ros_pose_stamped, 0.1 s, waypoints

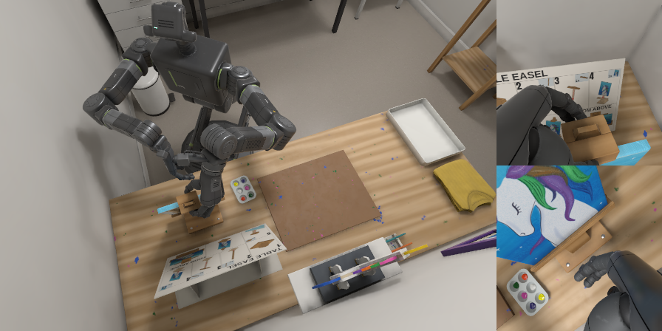R 436 190 203, -48 66 -58, 69 -12 -71, 72, tips 15 3 124, 24 90 126, 6 90 125, -10 41 66, -21 40 59. L 603 304 382, 24 -58 -77, -67 -68 30, 46, tips 15 -16 124, 24 -76 126, 7 -77 125, -10 -43 56, -22 -42 51. Base. Camera 770 554 1145, -40 -16 -90, -37 93 -1
right_pose: {position: {x: 0.4364, y: 0.1899, z: 0.2030}, orientation: {x: -0.749, y: -0.480, z: 0.028, w: 0.455}}
right_gripper: {position: 0.0725}
right_thumb: {thumb_x: 0.0150, thumb_y: 0.0028, thumb_z: 0.1244}
right_index: {index_x: 0.0240, index_y: 0.0901, index_z: 0.1259}
right_middle: {middle_x: 0.0062, middle_y: 0.0904, middle_z: 0.1254}
right_ring: {ring_x: -0.0099, ring_y: 0.0407, ring_z: 0.0660}
right_little: {little_x: -0.0212, little_y: 0.0396, little_z: 0.0593}
left_pose: {position: {x: 0.6035, y: 0.3042, z: 0.3824}, orientation: {x: 0.888, y: -0.314, z: 0.225, w: 0.250}}
left_gripper: {position: 0.0455}
left_thumb: {thumb_x: 0.0154, thumb_y: -0.0164, thumb_z: 0.1244}
left_index: {index_x: 0.0241, index_y: -0.0763, index_z: 0.1257}
left_middle: {middle_x: 0.0068, middle_y: -0.0775, middle_z: 0.1248}
left_ring: {ring_x: -0.0101, ring_y: -0.0432, ring_z: 0.0558}
left_little: {little_x: -0.0221, little_y: -0.0418, little_z: 0.0510}
base: {forward: 0.0000, left: 0.0000, turn_left: 0.000}

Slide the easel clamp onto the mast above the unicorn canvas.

right_pose: {position: {x: 0.4362, y: 0.1902, z: 0.2030}, orientation: {x: -0.749, y: -0.480, z: 0.028, w: 0.455}}
right_gripper: {position: 0.0727}
right_thumb: {thumb_x: 0.0151, thumb_y: 0.0022, thumb_z: 0.1244}
right_index: {index_x: 0.0240, index_y: 0.0900, index_z: 0.1259}
right_middle: {middle_x: 0.0061, middle_y: 0.0906, middle_z: 0.1254}
right_little: {little_x: -0.0209, little_y: 0.0396, little_z: 0.0594}
left_pose: {position: {x: 0.5994, y: 0.3013, z: 0.3632}, orientation: {x: 0.884, y: -0.318, z: 0.229, w: 0.254}}
left_gripper: {position: 0.0315}
left_thumb: {thumb_x: 0.0195, thumb_y: -0.0583, thumb_z: 0.1095}
left_index: {index_x: 0.0218, index_y: -0.0508, index_z: 0.1184}
left_middle: {middle_x: 0.0059, middle_y: -0.0588, middle_z: 0.1187}
left_ring: {ring_x: -0.0102, ring_y: -0.0435, ring_z: 0.0556}
left_little: {little_x: -0.0217, little_y: -0.0418, little_z: 0.0511}
base: {forward: -0.0001, left: 0.0001, turn_left: 0.000}
